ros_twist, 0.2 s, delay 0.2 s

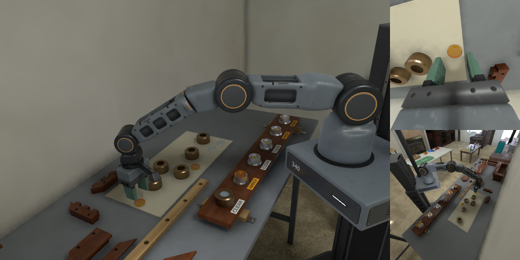R 625 -260 859, 0 0 -100, 78 62 0, 47. Base. Camera 705 584 1474, -29 -85 -45, -93 36 -6

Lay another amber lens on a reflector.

twist: {linear: {x: 0.000, y: -0.001, z: -0.081}, angular: {x: 0.00, y: 0.00, z: 0.00}}
gripper: {position: 0.047}
cmd_vel: {linear: {x: 0.000, y: 0.000}, angular: {z: 0.00}}
